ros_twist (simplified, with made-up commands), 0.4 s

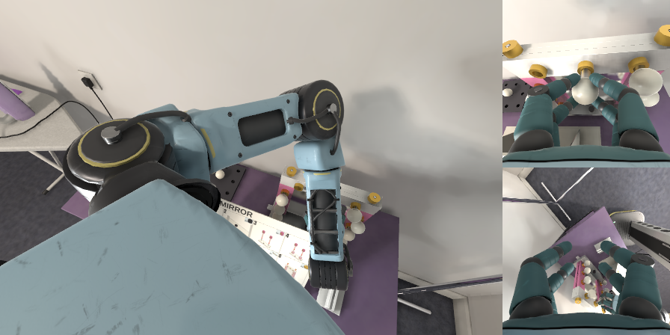R 464 -262 1183, 0 0 -100, -100 9 0, 39, tips 18 -27 131, 19 28 131, -19 27 131, -19 -27 131. L 414 121 1021, 71 47 -53, 50 -86 -11, 11, tips 20 12 130, 19 -16 130, -19 -17 131, -19 14 130. Base. Head 52 56. Camera 98 54 1604, 34 44 -83, 79 -61 0

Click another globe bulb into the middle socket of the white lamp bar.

right_twist: {linear: {x: 0.000, y: 0.000, z: 0.000}, angular: {x: 0.00, y: 0.00, z: 0.00}}
right_gripper: {position: 0.039}
right_thumb: {thumb_x: 0.000, thumb_y: 0.000, thumb_z: 0.000}
right_index: {index_x: 0.000, index_y: 0.000, index_z: 0.000}
right_middle: {middle_x: 0.000, middle_y: 0.000, middle_z: 0.000}
right_ring: {ring_x: 0.000, ring_y: 0.000, ring_z: 0.000}
left_twist: {linear: {x: 0.003, y: 0.000, z: 0.001}, angular: {x: 0.00, y: 0.00, z: 0.00}}
left_gripper: {position: 0.000}
left_thumb: {thumb_x: 0.000, thumb_y: 0.000, thumb_z: 0.000}
left_index: {index_x: 0.000, index_y: 0.000, index_z: 0.000}
left_middle: {middle_x: 0.000, middle_y: 0.000, middle_z: 0.000}
left_ring: {ring_x: 0.000, ring_y: 0.000, ring_z: 0.000}
cmd_vel: {linear: {x: 0.000, y: 0.000}, angular: {z: 0.000}}
head: {pan: 0.00, tilt: 0.00}
